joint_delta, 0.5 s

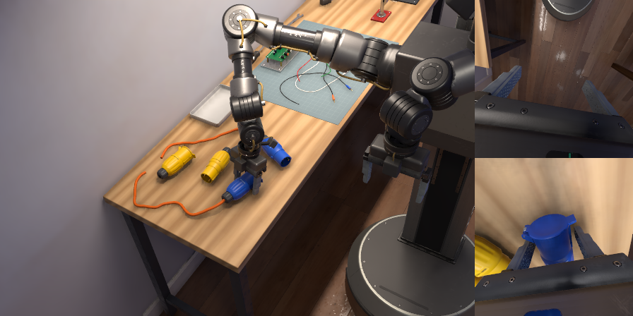R joints -43 112 12 122 -46 -13 142, 393 -502 19, 20 -4 -98, 20 98 0, 70. L joints 152 -12 -133 92 -25 58 -155, 456 -41 329, 0 0 -100, 0 100 0, 110. Torso joints 687. Camera 1199 150 1191, -54 -45 -71, -55 83 -10

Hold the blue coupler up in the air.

R499501501500500500501472
